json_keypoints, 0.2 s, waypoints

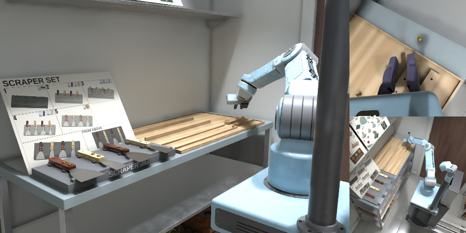R 583 -612 74, 52 -57 -64, -74 -67 -1, 18. Base. Camera -248 843 363, 64 -74 -20, -76 -65 0
{"arm": {"points": [520.5, -543.4, 150.0, 597.1, -599.2, 73.9, 568.7, -624.8, 73.7]}, "base": [0.0, 0.0, 0.000]}

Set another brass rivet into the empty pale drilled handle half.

{"arm": {"points": [522.3, -602.4, 117.9, 597.4, -660.1, 41.8, 568.3, -685.0, 41.6]}}
